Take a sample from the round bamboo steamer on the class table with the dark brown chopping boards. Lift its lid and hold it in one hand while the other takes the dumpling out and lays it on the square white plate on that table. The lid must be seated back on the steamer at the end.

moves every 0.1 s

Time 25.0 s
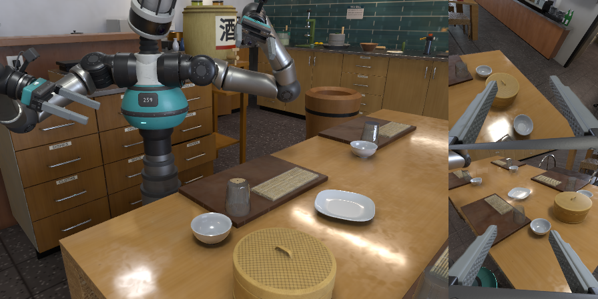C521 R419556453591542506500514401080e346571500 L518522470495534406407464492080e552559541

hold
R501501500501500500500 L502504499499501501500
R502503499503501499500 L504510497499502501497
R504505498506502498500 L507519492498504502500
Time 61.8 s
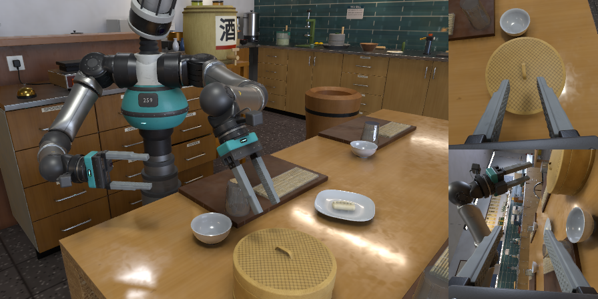C521 R454587435599500486500600500064e367594504 L517589397541580457426502433041e518553485

hold
hold
hold
hold
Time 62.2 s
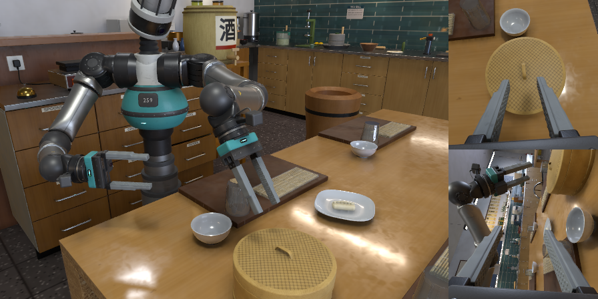C521 R454587435599500486500600500064e367594504 L517589397541580457426502433041e518553485

hold
hold
hold
hold
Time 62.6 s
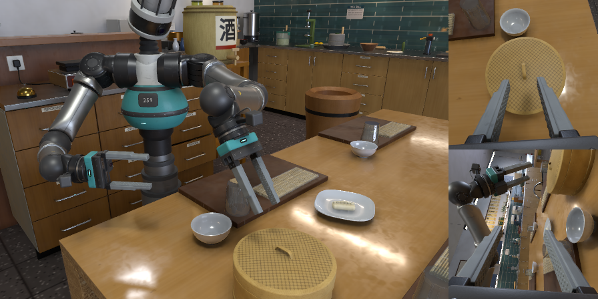C521 R454587435599500486500600500064e367594504 L517589397541580457426501433041e518553485

done
